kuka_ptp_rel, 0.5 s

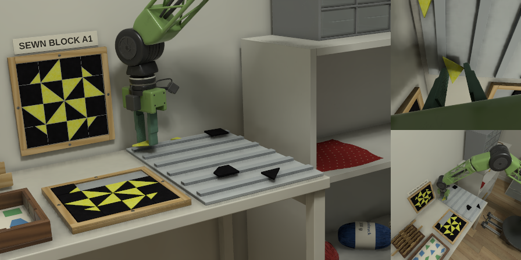R joints 4 56 73 0 50 102, 1043 -64 32, 0 0 -100, -96 26 0, 34. Torso joints 607. Base. Camera 241 1071 442, 49 -83 -27, -87 -49 -5

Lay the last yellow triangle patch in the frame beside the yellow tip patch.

PTP_REL {A1 -6.41, A2 -1.19, A3 2.99, A4 0.12, A5 -1.75, A6 -5.73}
GRIP(28.9)
